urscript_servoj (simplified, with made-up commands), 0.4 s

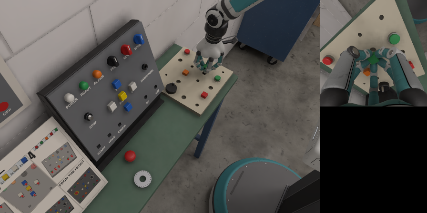R joints 7 42 103 0 36 -96, 588 -63 43, 0 0 -100, 1 100 0, 19, tips 0 -18 146, 17 -5 146, 9 14 146, -9 14 146, -16 -5 145. Torso joints 774. Base. Camera 341 665 831, 30 -47 -83, -82 -58 4
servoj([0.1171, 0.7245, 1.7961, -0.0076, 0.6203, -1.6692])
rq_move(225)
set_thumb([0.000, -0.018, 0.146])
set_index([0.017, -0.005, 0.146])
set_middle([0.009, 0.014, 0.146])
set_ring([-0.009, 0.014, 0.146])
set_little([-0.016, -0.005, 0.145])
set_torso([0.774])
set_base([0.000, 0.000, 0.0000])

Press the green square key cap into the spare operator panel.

servoj([-0.0102, 0.5878, 1.8467, -0.0064, 0.7102, -1.5434])
rq_move(249)
set_thumb([0.000, -0.003, 0.138])
set_index([-0.002, 0.000, 0.134])
set_middle([0.001, -0.003, 0.135])
set_ring([0.000, -0.003, 0.135])
set_little([0.002, 0.001, 0.134])
set_base([0.000, 0.000, -0.0001])
